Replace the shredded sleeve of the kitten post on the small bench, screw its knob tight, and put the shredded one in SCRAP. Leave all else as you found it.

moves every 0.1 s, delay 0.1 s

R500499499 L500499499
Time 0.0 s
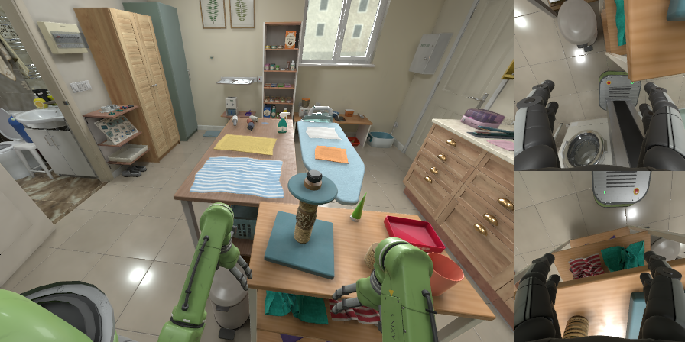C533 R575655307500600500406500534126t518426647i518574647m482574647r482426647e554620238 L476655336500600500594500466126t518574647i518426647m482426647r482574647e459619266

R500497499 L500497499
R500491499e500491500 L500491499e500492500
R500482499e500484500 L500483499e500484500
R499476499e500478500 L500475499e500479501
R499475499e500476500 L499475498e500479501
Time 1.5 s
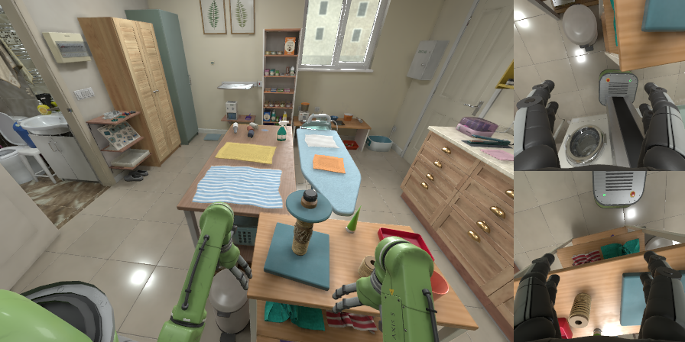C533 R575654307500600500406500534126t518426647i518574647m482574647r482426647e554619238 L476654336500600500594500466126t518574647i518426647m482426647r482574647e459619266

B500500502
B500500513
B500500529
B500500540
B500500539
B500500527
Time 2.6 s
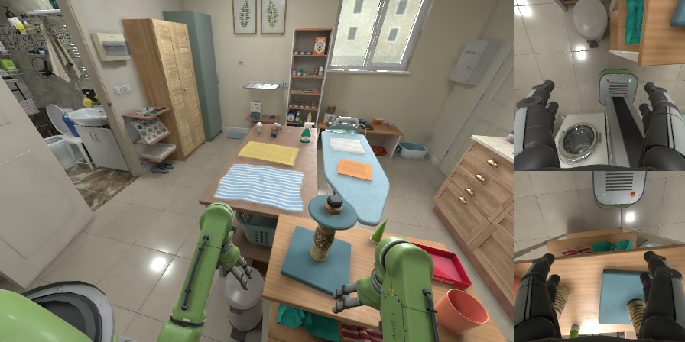C533 R575654307500600500406500534126t518426647i518574647m482574647r482426647e554619238 L476654336500600500594500466126t518574647i518426647m482426647r482574647e459619266

hold
R499499499500495498500t500502500i500498500m500498500r500502500 L503499505501510500500t500498500i500502500m500502500r500498500
R500499499500489496500t500508500i500492500m500492500r500508500 L507498511502522500500t500492500i500508500m500508500r500492500
R501499498501481493500t500512500i500488500m500488500r500512500 L512497519502534500500t500488500i500512500m500512500r500488500
R502499498501474491500t500511500i500489500m500489500r500511500 L517495525503543500500t500489500i500511500m500511500r500489500
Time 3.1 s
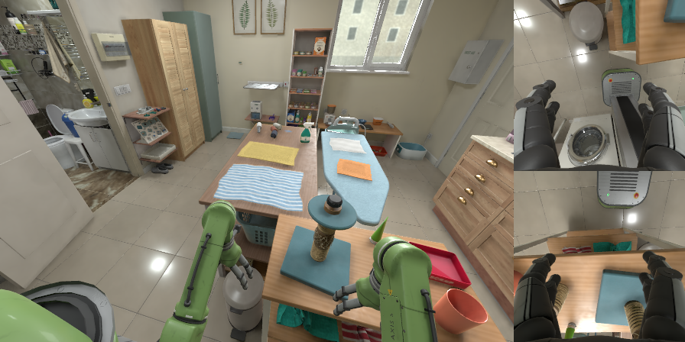C533 R576654307503600500404503527125t518429647i518570647m482570647r482430647e554619238 L478654338500600501587500451125t518571647i518429647m482429647r482571647e460620269

R502498499500470489500t500508500i500489500m500489500r500511500e496507493 L521492529504547500500t500492500i500511500m500511500r500489500e505502515
R502496499500468488500t500506500i500489500m500489500r500511500 L522490531504548501500t500494500i500511500m500511500r500489500
R502494499499468487500t500505500i500489500m500489500r500511500e496508491 L523487532504548502500t500495500i500511500m500511500r500489500e507496519
R502494501498468487500t500505500i500496500m500496500r500504500 L525485532504548502500t500495500i500511500m500511500r500489500
R501492502498468486500t500507500i500496500m500496500r500504500 L525483532504548502500t500493500i500511500m500511500r500489500
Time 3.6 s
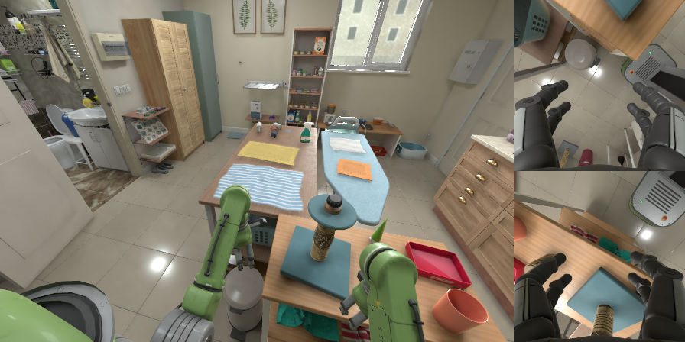C533 R577652307522597507407523472092t518444647i518552647m482552647r482448647e551622233 L489650354502600506520506402092t518556647i518448647m482448647r482552647e466617283

R500491502498468486500t500499500i500495500m500495500r500505500e498507489 L525480531504548502500t500492500i500511500m500511500r500489500e515484529
R500490503497468485500t500511500i500477498m500477498r500523498e498508490 L525477528504548503500t500491500i500504500m500504500r500496500e514475526
R500488504497469484500t500502500i500500499m500500499r500500499e499505495 L525474526503548503500t500491500i500504500m500504500r500496500e515470526
R498486504497469484500t500509499i500494499m500494499r500506499e499504496 L525472523503547504500t500492500e515467524
R497485505497469483500t500498499i500511500m500511500r500489500 L524470522503547504500i500514498m500514498r500486498
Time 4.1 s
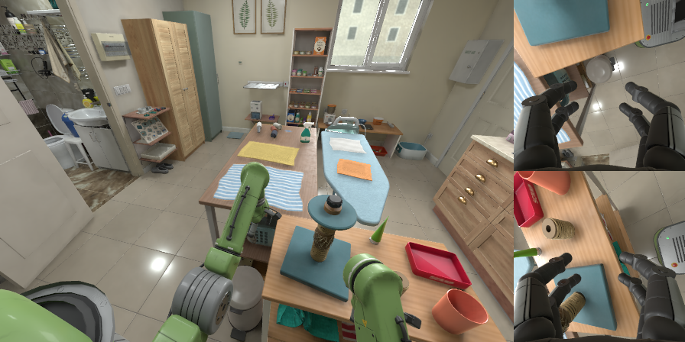C534 R578647310541588522455541421071t518453647i518540646m482540646r482460646e550627226 L505638372504600509428509431066t518542647i518460647m482460647r482540647e476603302

R496484505496470483500 L523468519503548504500t500499500i500501500m500501500r500499500
R495483505496471482500 L523466517502548504500t500499500
R495481505496472481500 L522464515502547504500
R493480505496472480500e501506491 L521463513503548503500e514465518
R491478505496472479500e502508492 L521462511503548503500e513464515
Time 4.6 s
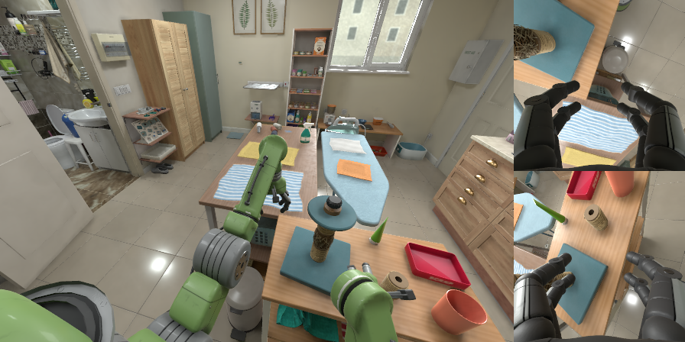C534 R576639313551576540512540409080t518452646i518548646m482548646r482452646e550628220 L517623382504600508400503505060t518539647i518463647m482463647r482537647e484592313

R490476505497473478500e503508492 L521461509503548504500
R489475505497474477500e503506492 L522461507503548504500
R489475504497475477500e503506493 L523463505503548504500e516468512
R490477503497479480500e503504493 L526466499503547503500
R491482502498483484500e502504495 L530470492503547503500
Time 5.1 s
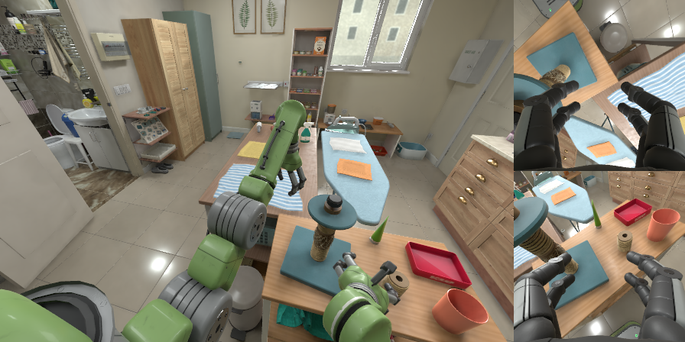C534 R570623317553556563570512430080t518452646i518548646m482548646r482452646e552631215 L530600387505600508450495587061t518539647i518462647m482462647r482538647e494569321

R493488501499489489500e501505498 L533477486502548504500
R496493500500494494500e500505501 L535483481501548504500e520481495
Re499503502 L535489477500548504500
R499499499 L534493474500548504500
R499499499500500500500 L532496474499547503500
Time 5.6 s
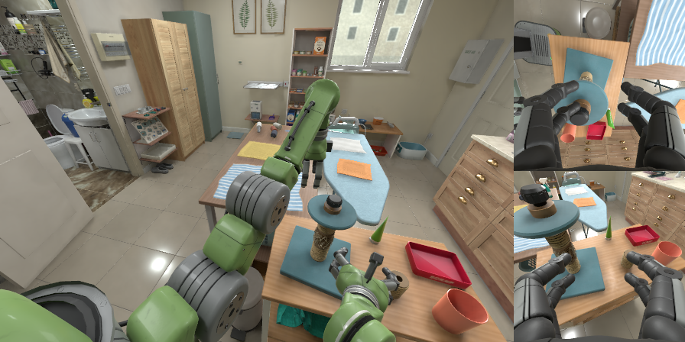C534 R568619319551550570581500441080t518452646i518548646m482548646r482452646e553632214 L547591379504600506530493595061t518539647i518462647m482462647r482538647e503561319

L529497476499547503500
L524498480499548503500
L518498484499546502500
L512499488498538502500
L506499493499527501500
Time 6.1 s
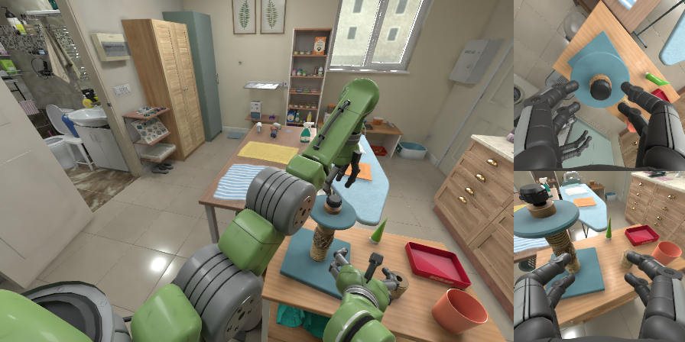C533 R568619319551550570581500441080t518452646i518548646m482548646r482452646e552632215 L562590367501600502593498537061t518539647i518462647m482462647r482538647e511556315

L501499496499514500500
hold
L498499499
hold
hold
